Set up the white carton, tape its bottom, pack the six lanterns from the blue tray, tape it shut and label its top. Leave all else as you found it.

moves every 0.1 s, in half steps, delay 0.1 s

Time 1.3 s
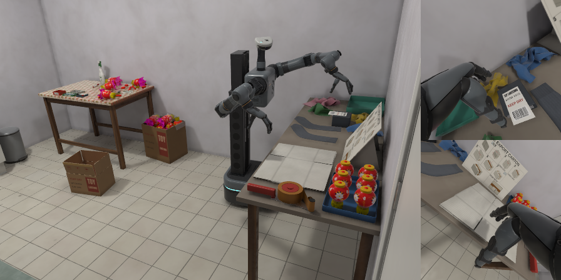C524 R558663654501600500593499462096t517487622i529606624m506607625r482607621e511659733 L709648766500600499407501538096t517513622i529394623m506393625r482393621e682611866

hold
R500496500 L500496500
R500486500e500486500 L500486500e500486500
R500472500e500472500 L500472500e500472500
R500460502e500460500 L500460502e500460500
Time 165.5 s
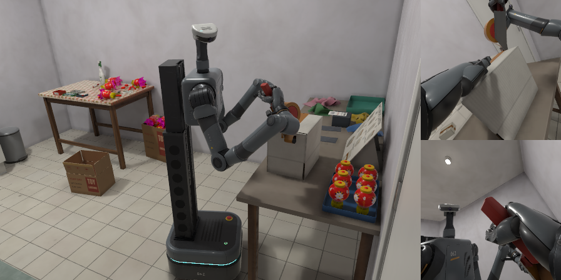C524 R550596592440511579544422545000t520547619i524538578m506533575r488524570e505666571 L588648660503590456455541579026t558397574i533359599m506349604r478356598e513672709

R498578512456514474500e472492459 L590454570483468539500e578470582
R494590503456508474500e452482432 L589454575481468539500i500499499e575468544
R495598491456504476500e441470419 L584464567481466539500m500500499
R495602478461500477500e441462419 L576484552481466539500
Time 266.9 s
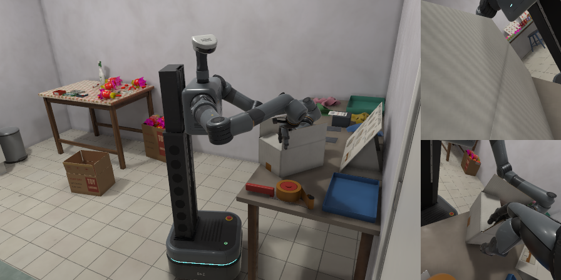C524 R580655587499600500495500600050t517513623i527580625m506580624r484585621e508614526 L599679632470590468564543564054t526422589i534356595m506345599r478352593e561655710

R548504479500482500500r501493500
R548504479498484500500r501491500
R546504480498486500500m500498500r501490500
R540506482498490500500r501489499
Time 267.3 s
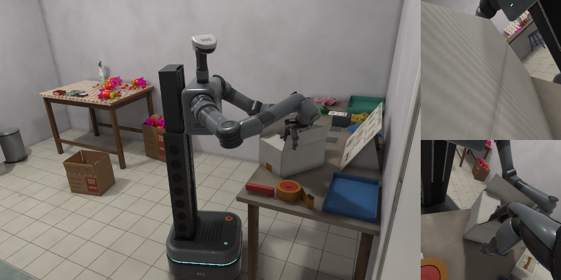C524 R588655584500600501480499598052t517513623i527580625m506583625r484586621e517618530 L599679632470590469564543564055t526422590i534356595m506345600r478352593e561654710

R527506488m500496500r501488499
Rr501487499 L503524508
R513504494m500496500r501487499
Rm500496500r501487498
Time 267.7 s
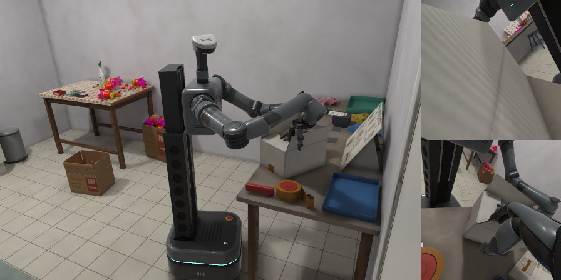C524 R591655583499600501475499597051t517513623i527580625m506581625r484584621e520619531 L599679632470590469564543564056t525423590i534356595m506345600r478352593e561654710

R511506492r501487498
Rr501487498 L505522507
Rr501487498 L505518505i500502502m500501501r500501501
Rr501487498 L505512505t500503502i500499498m500498497
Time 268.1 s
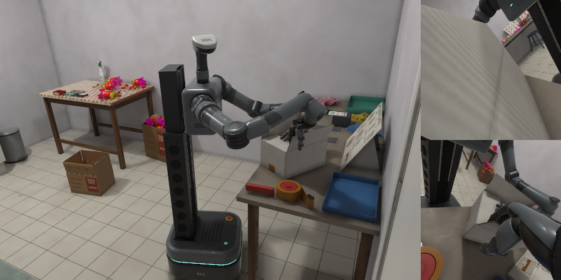C524 R592655583500600500475499597050t517513623i527580625m506580625r484582621e520619531 L599679632471591470565542564052t525422590i533359599m506348603r478352593e561654710

Rr501487498 L505508503498498502500t500504502i500497496m500497495
L502504502497498505500i500498497m500497495r500498497
R503504492 L502500502i500500501m500500499r500497495
R501504492m500501500 L504498501t500503501i500501502m500502503
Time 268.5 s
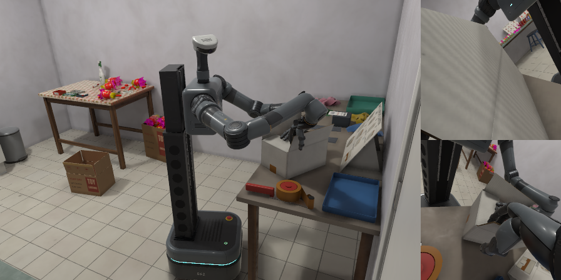C524 R592655583500600500476500597049t517513623i527580625m506578625r485579620e520619531 L599678632470590470564543564057t525424590i534356594m506345597r478354595e561654710

R501504492500502500500m500502500r501490499 L504496499498500502500
Rr501493500 L504496499
R499502496r500496500 L502494500498500502500t500502501i500502502r500497495
Rr500499500 Lt500502501
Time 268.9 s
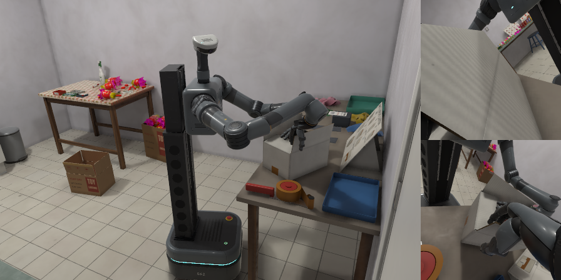C524 R593655582500600501476499597050t517513623i527580625m506580625r485573620e520619531 L599677632469590469564544563058t525426591i533356595m506347601r478354595e561654710

Lt499503501i500502502
Rr500501500 Li500502502r500498497
Rr500501500 Lt499503501r500498498
Rr500502500
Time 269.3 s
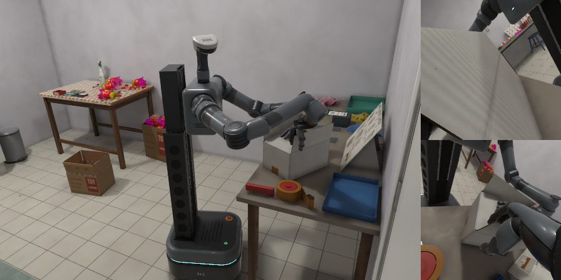C524 R592655582500600501476499597050t517513623i527580625m506580625r485576621e520619531 L599676632469590469564544563059t525428591i533358597m506347601r478353594e561654709

hold
R502502500r500501501
Rr500501501
R498502500500502500500r500501500 L503504504
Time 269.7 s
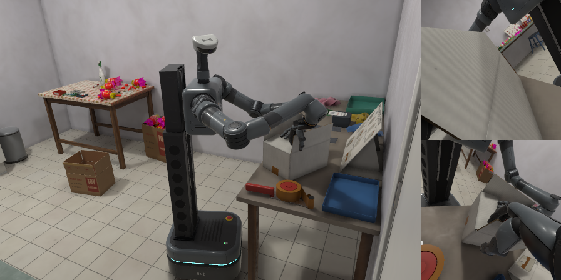C524 R592656582500600500477500597050t517513623i527580625m506580625r485579621e520619531 L599676631469590469564544563060t525429591i533358597m506347601r478352592e561654709

R477500491500508500500r500501500
R455500482500514500500
R436500474500520500500e415460467
R427500470500524500500e399442471
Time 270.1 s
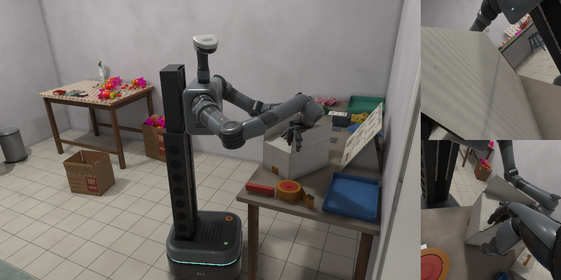C524 R586656579500600500484500599050t517513623i527580625m506580625r484580621e508614526 L599676632469590469564544563061t525430591i533357596m506347601r478352592e561654710

R425502470500524500500e399428482 L502504502
R430512475502520502500e406424495 L500508500498500502500
R445538483504516501500 L500518498497500505500
R463558493506512501500 L497528496497500505500
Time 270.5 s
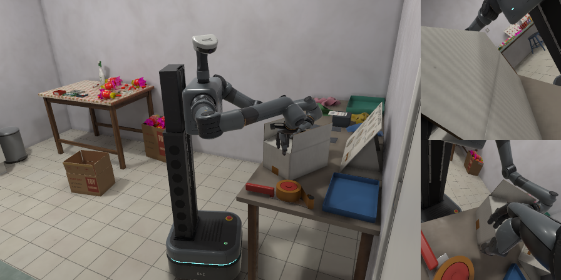C524 R570658573500600501500499600050t517513623i527580625m506580625r484580621e489600524 L599677632468589468563546563061t524430591i533357596m506347601r478352592e561654709

R488562502504508501500 L497530496499500504500t500501500i500500501r500503504
R507554507502504502500 L497532496499500506500t500503501i500501501
R522536513
R528518512 L500532498i500503503
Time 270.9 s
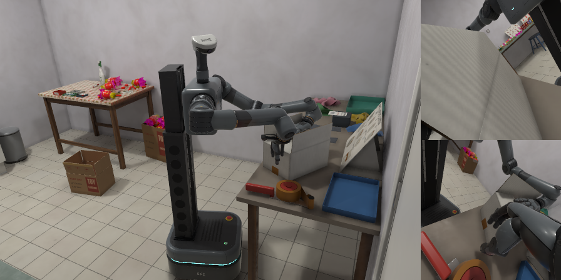C524 R568669574500600503505497600050t517513623i527580625m506580625r484580621e490603524 L598677631468589467563546562060t525429590i533357596m506347601r478354595e561654709

R531508506500498500500
R532504500500494500500 Li500503504r500499499
R534502495500492500500
R538502495500492500500r500503500
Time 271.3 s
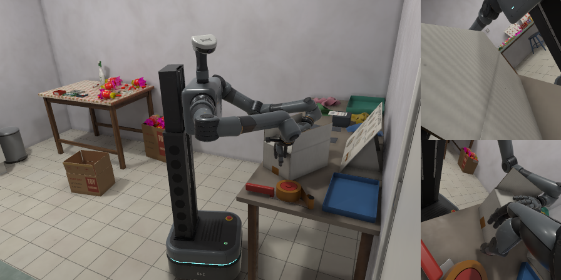C524 R572670575500600504502496600050t517513623i527580625m506580625r485577621e495610523 L598677631468589468564545563061t524430590i533357597m506347601r478354595e561654709

R538502497500492500500r500504500 L501530504
R538502497500490500500r499506500 L501530504
R536502495498490502500r499508500
R535502493498490502500
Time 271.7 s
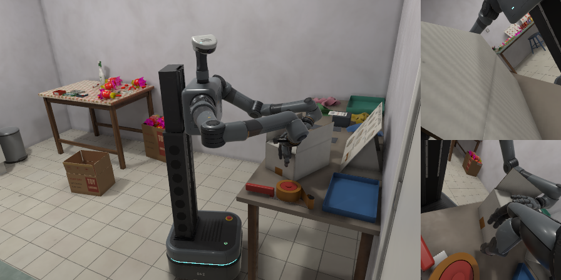C524 R578670573500600504495496600050t517513623i527580625m506580625r485576621e501616524 L599678631468589468564545563061t524430590i533358597m506347601r478353594e561654708

R535502493498490500500r499508500
R536502495500490500500r499508500
R532500498500492502500
R526500498498492500500
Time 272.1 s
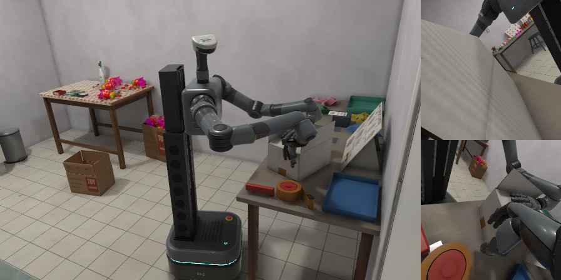C524 R584671571500600504487496599050t517513623i527580625m506580625r485579621e507620526 L599678631468589468563545563061t524430591i533358597m506347601r478353594e561654708

R516500502498496500500r499507500
hold
R508500503 L498524502
hold
R506498503500504500500
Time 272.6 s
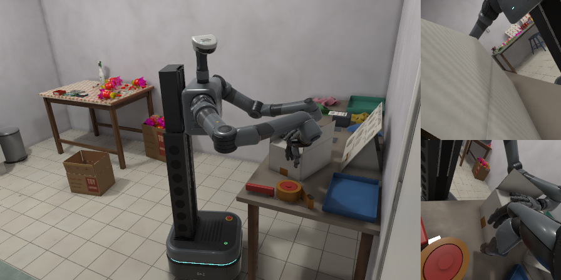C524 R586671571499600504484496599050t517513623i527580625m506580625r484581621e509621527 L599678631467589468563546563061t524431591i533358597m506347601r478353594e561654708

R498494502500510500500r500505500
R490488497500518500500
R481482493500526500500r500503500
R478478489500534500500r500497500
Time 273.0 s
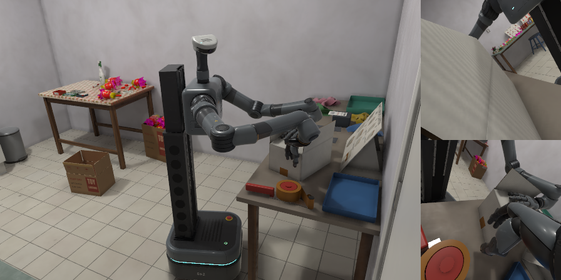C524 R584669571500600504493496600050t517513623i527580625m506580625r484585621e503617525 L599678631467589468563546563061t524430590i533358597m506347601r478353594e561654708

R490478485502538500500r500495500 L498524502
R506480485504538499500
R520482485506536499500e478464499
R524484485506536499500r500499500e482466500
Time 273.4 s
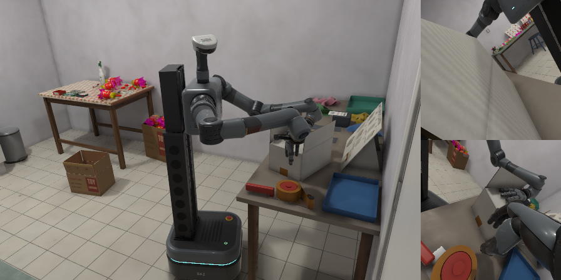C524 R583664568502600505520494598050t517513623i527580625m506580625r484581621e494608524 L599678631467589468563546563061t524430591i533358597m506347601r478353594e561654708

R526482482504538497500e480472501
R524484485504536497500e478478501
R526482484506536497500e482474502
R526484484506536499500
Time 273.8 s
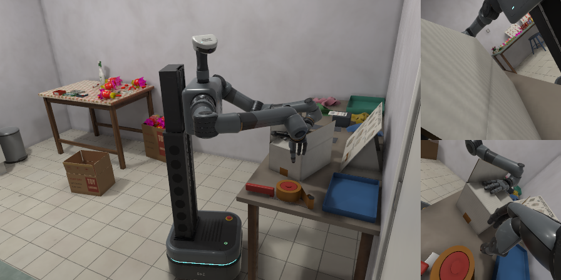C524 R587660564505600508546490588050t517513623i527580625m506580625r484581621e490602524 L599678631467589468563546563061t524430591i533358597m506347601r478353594e561654708

R526484484504538499500
R529484488504536497500
R543482504500530500500
R558480526498524502500
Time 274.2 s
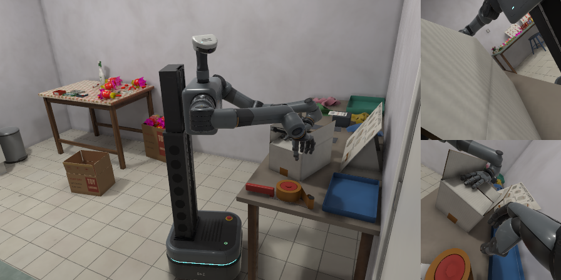C524 R593656561509599510568487572050t517513623i527580625m506580625r484581621e489599524 L599678631467589468563546563061t524431591i533358597m506347601r478353594e561654708

R577480548495518505500 L498524502
R591478562493512507500
R599476571493512509500
R597478576491512507500
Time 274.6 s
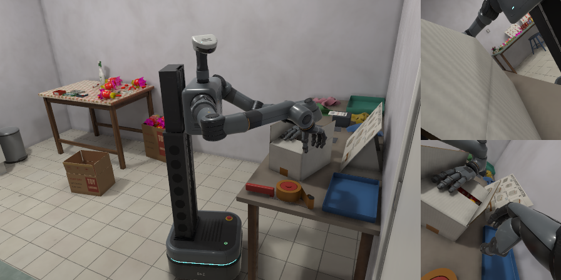C524 R609651572505600506577493564050t517513623i527580625m506580625r484581621e508612526 L599678631467589468563546562061t524430591i533358597m506347601r478353594e561654708

R589480573491510507500
R580484572493508505500e598506549
R564492572496508503500
R550496570498506500500
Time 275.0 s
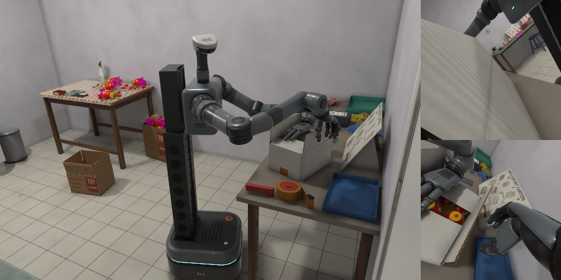C524 R626646587500600501582500558050t517513623i527580625m506580625r484581621e529615536 L599678631467589468563546562061t524430591i533358597m506347601r478353594e561655708

R536500556498504498500
R525504537
R515504518
R507504505500500500500
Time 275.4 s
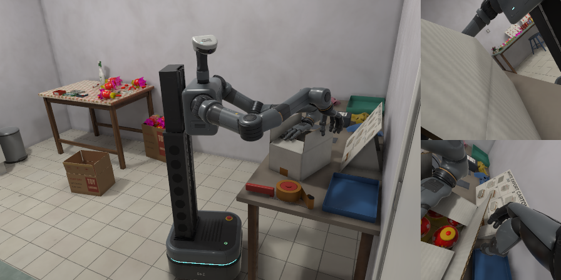C524 R632646597500600500583500556050t517513623i527580625m506580625r484581621e536616541 L599678631467589468563546562061t524430590i533358597m506347601r478353594e561655708

hold
hold
hold
hold
R504502501
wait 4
L498524502499500504500
L498526502498498502500
